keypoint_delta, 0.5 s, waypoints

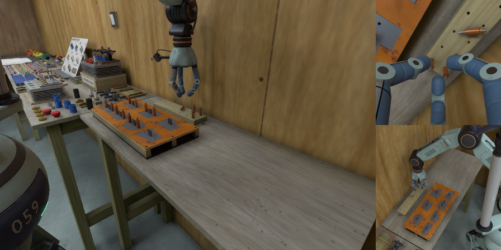R -17 212 732, 0 100 0, 70 0 71, 23, tips 0 -19 147, 17 10 147, -17 10 147. Base. Camera 289, -1 42 91, 100 2 0

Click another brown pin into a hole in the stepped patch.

R531528527503501496501500510t500500500i501501500m500500500 B499500500
